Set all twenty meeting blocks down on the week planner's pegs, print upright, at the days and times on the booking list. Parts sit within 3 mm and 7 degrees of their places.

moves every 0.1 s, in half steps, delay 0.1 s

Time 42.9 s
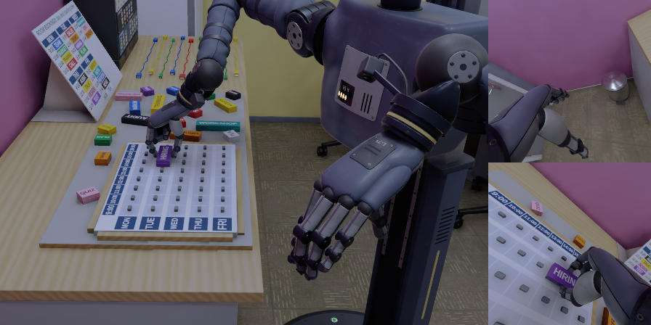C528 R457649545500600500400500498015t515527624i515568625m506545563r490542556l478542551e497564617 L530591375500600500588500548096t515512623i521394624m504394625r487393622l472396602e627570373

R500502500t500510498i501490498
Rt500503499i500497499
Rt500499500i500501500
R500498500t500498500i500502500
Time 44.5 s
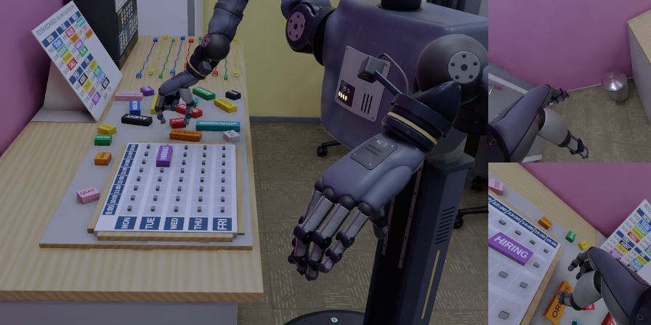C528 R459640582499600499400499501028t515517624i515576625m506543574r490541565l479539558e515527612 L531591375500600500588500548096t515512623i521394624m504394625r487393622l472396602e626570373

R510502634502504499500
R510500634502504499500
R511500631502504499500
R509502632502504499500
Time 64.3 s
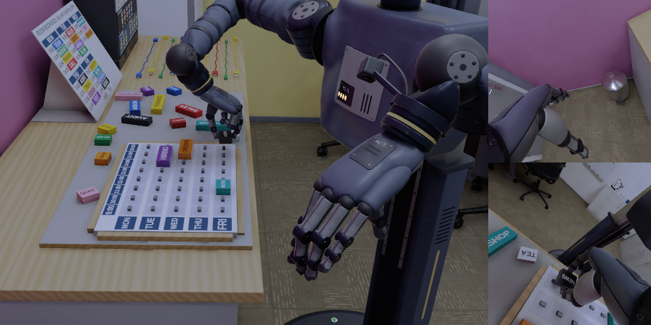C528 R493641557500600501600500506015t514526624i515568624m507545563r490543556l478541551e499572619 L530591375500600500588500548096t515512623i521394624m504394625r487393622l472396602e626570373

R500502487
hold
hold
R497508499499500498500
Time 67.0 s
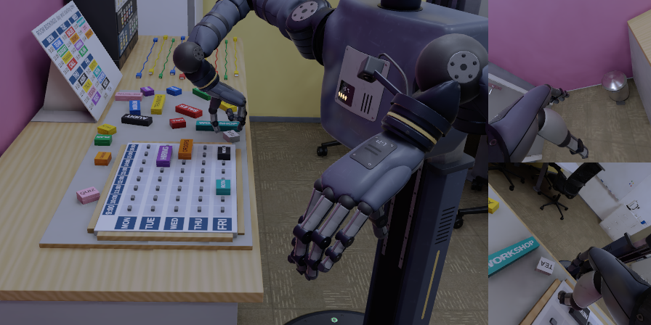C528 R495642574501600500594499533028t515517624i515577625m506544574r490541564l478539559e507566623 L531591375500600500588500548096t515512623i521394624m504394625r487393622l472396602e626570373

R507520557501476502500r500499501
R504514529
R502504508502496499500r500499501
hold
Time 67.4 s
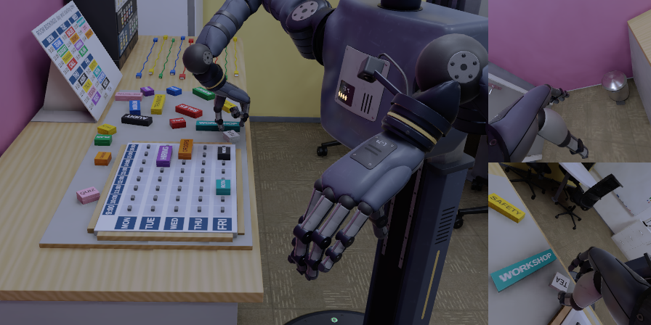C528 R497645584500600500588500547028t515517624i515577625m506544574r490540566l479539560e514561625 L531591375500600500588500548096t515512623i521394624m504394625r487393622l472396602e627570373

hold
R499516498
R499532498
R498532501
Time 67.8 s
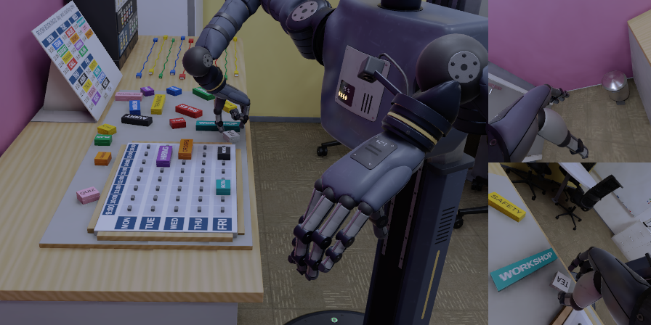C528 R497647584500600500588500547028t515517624i515577625m506544574r490540566l479539560e513561625 L531591375500600500588500548096t515512623i521394624m504394625r487393622l472396602e627570373

R500524500
R502514499
R500504500
hold
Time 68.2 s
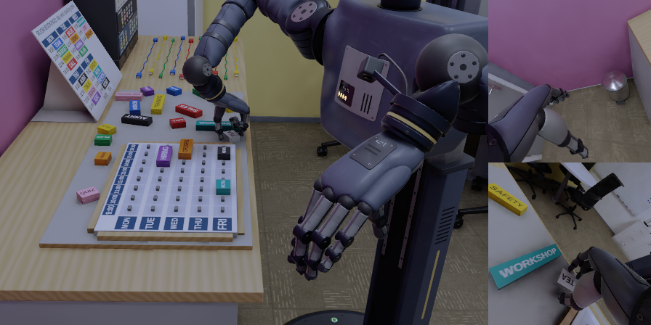C528 R497652584500600500588499547028t515517624i515577625m506544574r490540566l479539560e510563624 L530591375500600500588500548096t515512623i521394624m504394625r487393622l472396602e627570373

hold
R500500500
hold
Rt500508500i500493500
Rt500512500i500489500
Ri500489500
Rt500502500i500498500
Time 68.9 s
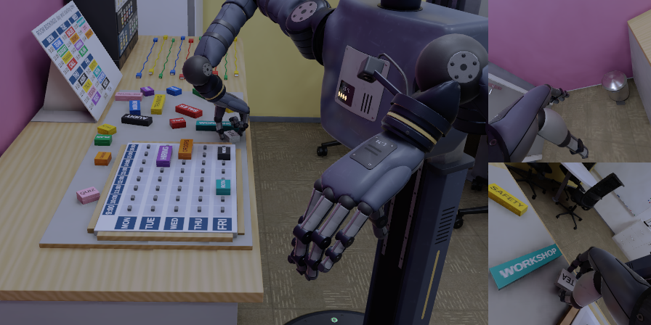C528 R497652584500600500588500547019t515524624i515571625m506544574r490540566l479539560e511563624 L531591375500600500588500548096t515512623i521394624m504394625r487393622l472396602e627570373

Rt501506498i501494498m500500498r500501498l500500498
Rt501512497i502489497m500500497r500500497
R500488500t501512497m500500497r500500497l501500497
R500464500t501513497i501487497m500500497r500500497
R499452489500506500500i501487497m500500497r500500497l501501498
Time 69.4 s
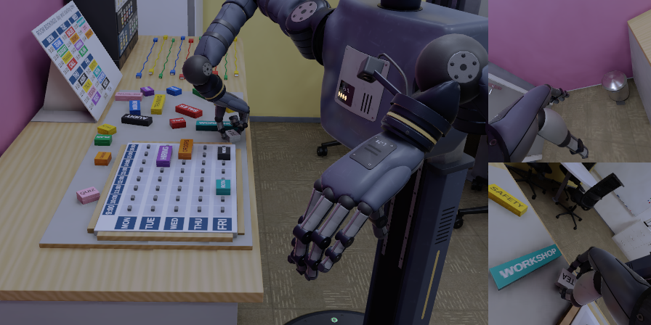C528 R497651584500600500588499547015t515526624i516569625m506544571r490540563l479539557e511563625 L530591375500600500588500548096t515512623i521394624m504394625r487393622l472396602e627570373

R497454472500516500500m500500497r500500497l500500498
R491468446500532500500m500500497r500500497l500500498
R484484416500550500500
R483498410500554500500m500500497r500501497l500501498
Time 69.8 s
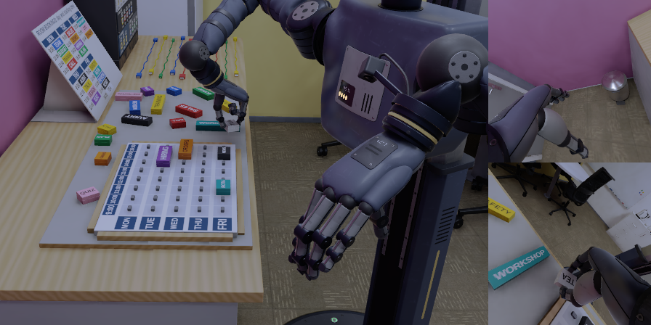C528 R496642578500600500594500535015t515526624i515568625m506544567r490540560l479540555e511563625 L531591375500600500588500548096t515512623i521394624m504394625r487393622l472396602e627570373

R486506429500544500500
R493508456498528501500
R500504482498512501500m500501498r500501499l500501498
hold
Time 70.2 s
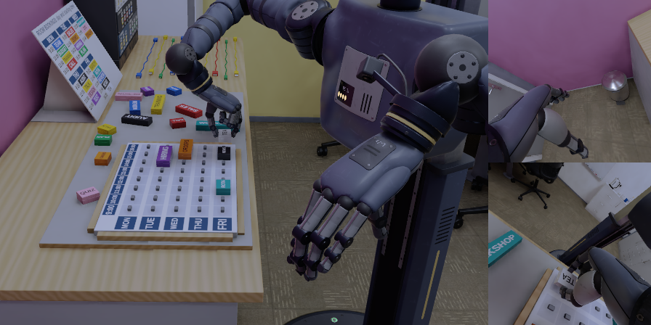C528 R492642562500600501600500504015t515526624i515568625m506544565r490541557l478541553e503569621 L530591375500600500588500548096t515512623i521394624m504394625r487393622l472396602e627570373

R500500500
Rr499501499
R498504501499500498500
R496512502500498496500
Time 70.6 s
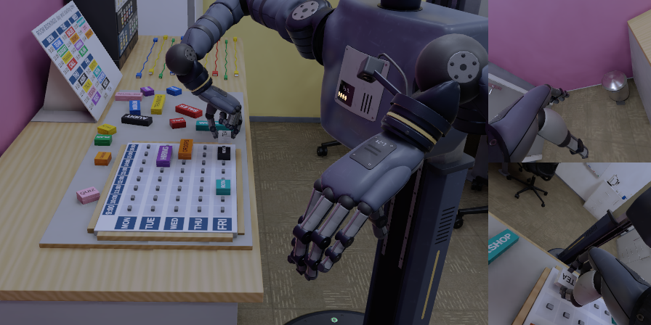C528 R492642562500600500600500502015t515526624i515568625m506545563r490542556l478541551e503569621 L530591375500600500588500548096t515512623i521394624m504394625r487393622l472396602e627570373

R496518502502498495500
R498522501
R500524500
R502520499
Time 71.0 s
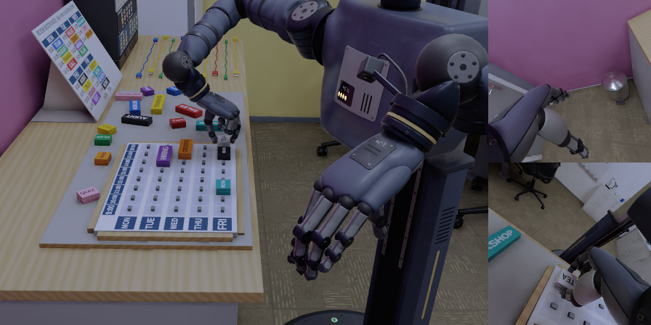C528 R492646562503600501600497503015t515526624i515568625m506545563r490542556l478542551e501571620 L530591375500600500588500548096t515512623i521394624m504394625r487393622l472396602e627570373

R500512500
hold
R500502500
hold
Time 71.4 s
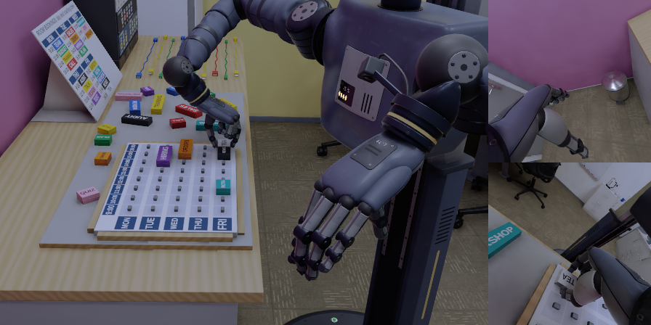C528 R492649562503600501600497503015t515526624i515568625m506545563r490542556l478542551e500572620 L531591375500600500588500548096t515512623i521394624m504394625r487393622l472396602e627570373

hold
Rt500506499i501494499
R500502500t500501500i500500501
Rt500498500i500501500
R500500500t500497500i500502500
R500492500t500496500i500503499
R500484500t500493500i500507500m500499503r500499502l500499501
R500476500i500505500m500500506r501497503l501497503
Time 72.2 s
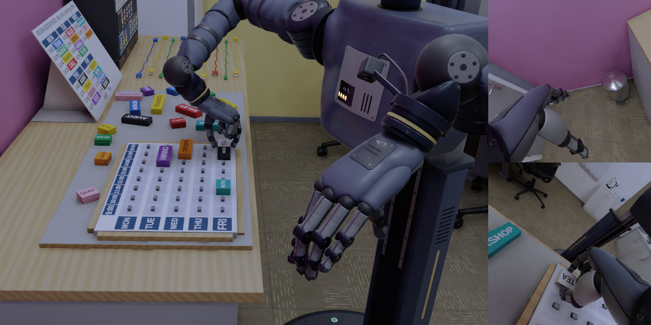C528 R492648562503600501600497503020t515523624i515571625m506545563r490542556l478542551e500571620 L530591375500600500588500548096t515512623i521394624m504394625r487393622l472396602e627570373

R497470504i500503500m500500506r500499506l501498505
R490474521500492500500i500501500m500500506r500500504
R481482543500482500500m500499505r500500503
R466490578500470500500m500499504r500500502l500500502
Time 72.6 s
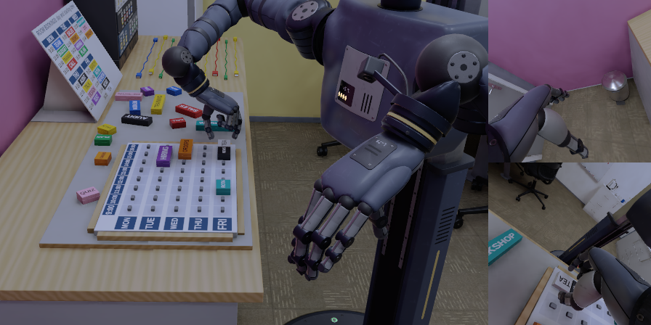C528 R491642564503600501600497506028t514517624i515576625m506544570r490540561l479539555e502569621 L531591375500600500588500548096t515512623i521394624m504394625r487393622l472396602e627570373

R451494608501458502500r500500502e533482517
R447496621501454502500r500500502l500500502
R445498622501454502500r500500502
R446500624501452502500r500500502l501500502
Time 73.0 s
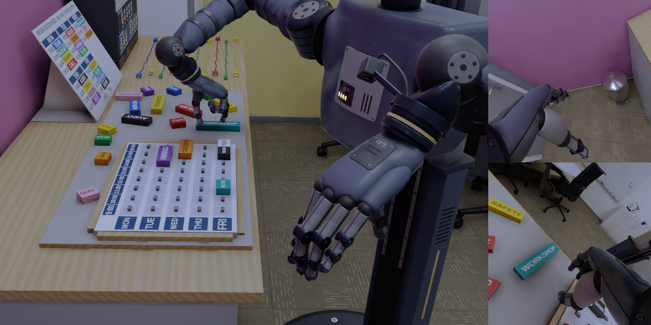C528 R482641585501600501594498533028t515517624i515577625m506543574r490540564l478539558e509565624 L531591375500600500588500548096t515512623i521394624m504394625r487393622l472396602e626570373

R445502622501452502500
R445508622501452502500
R448514618501454502500e519492506
R458518598501462502500e511498504
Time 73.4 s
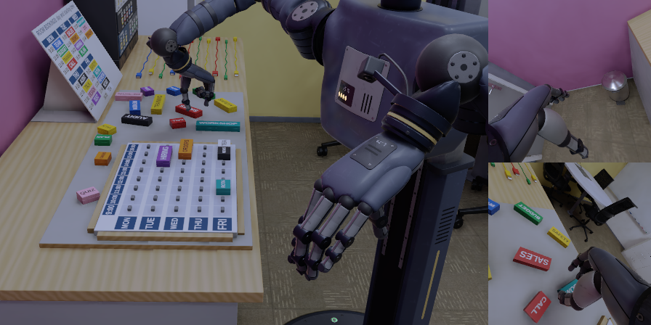C528 R470641612501600500577500564028t515517624i515577625m506543574r490540566l479539559e515560625 L531591375500600500588500548096t515512623i521394624m504394625r487393622l472396602e626570373

R469520567501472502500
R484514535501486502500
hold
hold
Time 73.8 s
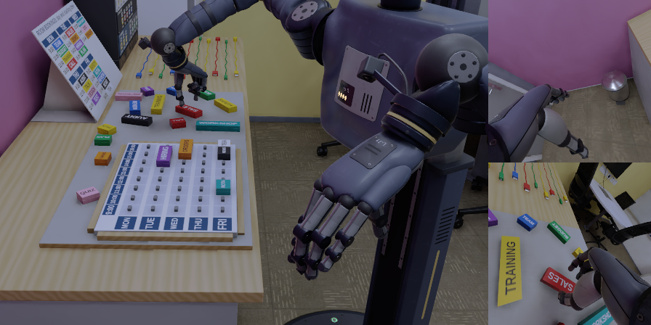C528 R464645628500600499562500579028t515517624i515577625m506543574r490540566l479539559e516560626 L530591376500600500588500548096t515512623i521394624m504394625r487393622l472396602e627570373

R500500500
R500504500
R500516500
R499530498
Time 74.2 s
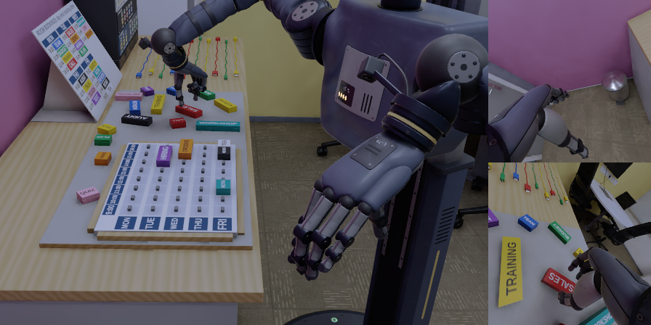C528 R464645628500600500562500579028t515517624i515577625m506543574r490540566l479539559e516560626 L531591375500600500588500548096t515512623i521394624m504394625r487393622l472396602e626570373

R499532498
R500526500
hold
R502504499
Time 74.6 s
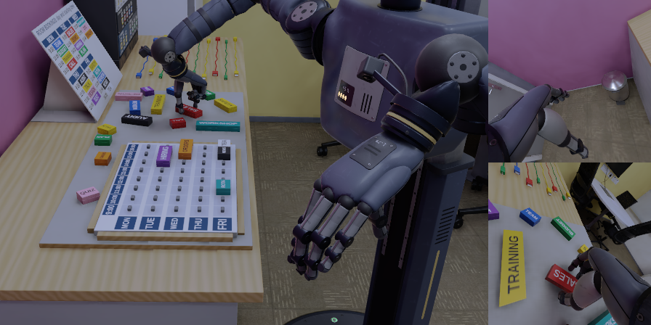C528 R464652628500600500562500579028t515517624i515577625m506543574r490540566l479539559e513561625 L530591375500600500588500548096t515512623i521394624m504394625r487393622l472396602e626570373

hold
hold
Rt500504500i500496500
Rt500512500i500488500
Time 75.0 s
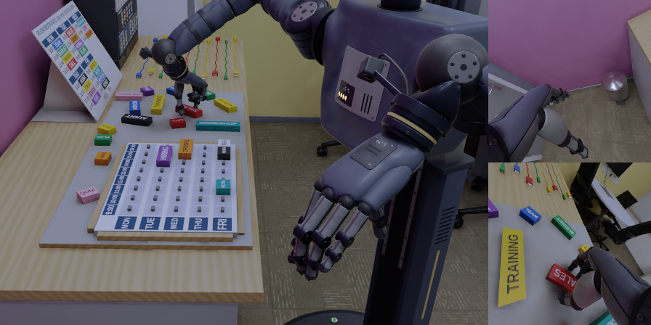C528 R464652628500600500562500579028t515517624i515577625m506543574r490540566l479539559e513561625 L530591375500600500588500548096t515512623i521394624m504394625r487393622l472396602e626570373

hold
Rt501504500i501496500
Rt501507498i501493498m500500498r500500498l500500498
Rt501513496i502487496m500500497r500500497
R500496500m500500497r500500497l501500497
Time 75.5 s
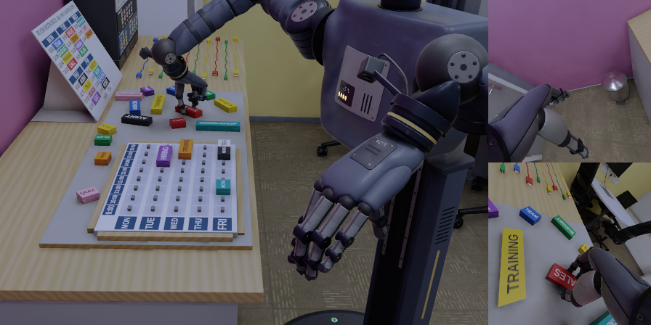C528 R464652628500600500562500579015t515525624i515568625m506543573r490540565l479539558e513561625 L531591375500600500588500548096t515512623i521394624m504394625r487393622l472396602e626570373

R500474500t501514497i502487497m500500497r500500497
R501456497m500500497r500500497l501501497
R507462478500504500500m500500497r500500497
R511478456500508500500t501513497m500500497r500500497l500500498
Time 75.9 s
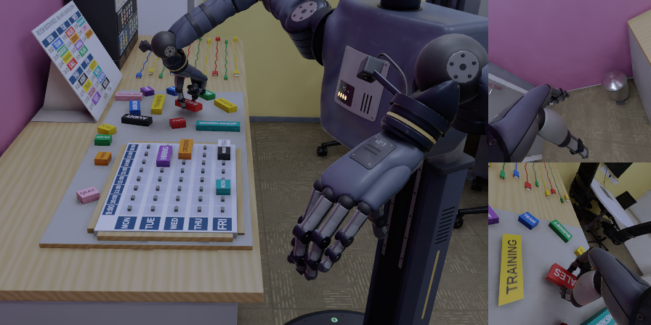C528 R464646627500600500562500578014t515526624i516568625m507543569r490540561l479540555e515560626 L530591375500600500588500548096t515512623i521394624m504394625r487393622l472396602e626570373

R516490420500514500500m500500497r500501497l500500498
R522496388500520500500
R522492376500524500500m500500497r500501498l500501498
R522486375499524498500
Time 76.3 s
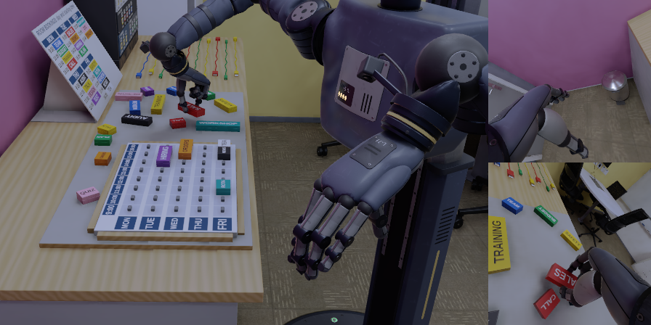C528 R468644607499600500571500570014t515526624i516568625m507543565r490541558l479540553e512561625 L530591376500600500588500548096t515512623i521394624m504394625r487393622l472396602e626570373

R517484375499524498500
R511484376499524498500m500502499r499501499l500501499
R506490376499524498500
R506498376498524501500
